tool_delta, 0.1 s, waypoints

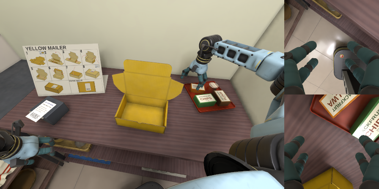R 285 450 517, -4 100 5, 61 6 -79, 95, tips 18 -56 131, 19 56 131, -19 55 131, -19 -55 131. L -376 474 139, -9 98 19, 91 0 41, 53, tips 19 35 131, 19 -34 131, -19 -34 131, -19 34 131. Base. Camera 574, 0 74 67, 100 0 0

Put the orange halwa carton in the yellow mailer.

R535505501501499468501t500500500i500500500m500500500r500500500 L500500500500500500501t500500500i500500500m500500500r500500500 B500500500
